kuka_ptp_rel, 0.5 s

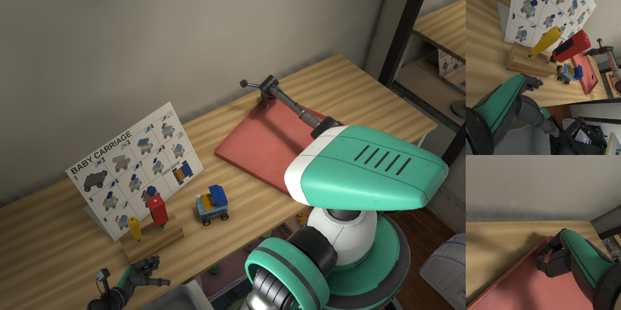R joints 68 25 -23 35 3 -68 55, 692 -478 27, 0 0 -100, 53 -85 1, 3, tips 15 33 124, 16 57 126, 7 44 67, -9 40 59, -21 39 54. L joints 1 47 25 93 109 -99 22, 376 345 121, -41 -87 -27, -85 27 45, 96, tips 15 12 123, 21 -106 124, 4 -106 125, -13 -107 122, -28 -104 102. Torso joints 217. Base. Camera -112 535 1225, 45 -45 -77, -71 -70 0

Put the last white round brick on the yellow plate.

R: PTP_REL {A1 -7.31, A2 4.61, A3 2.54, A4 26.66, A5 0.92, A6 -14.68, A7 0.88}
R: GRIP(0.0)
R: SET_middle({middle_x 0.1, middle_y 0.7, middle_z -2.9})
R: SET_ring({ring_x -0.4, ring_y 1.2, ring_z -2.2})
R: SET_little({little_x -0.5, little_y 1.4, little_z -1.9})
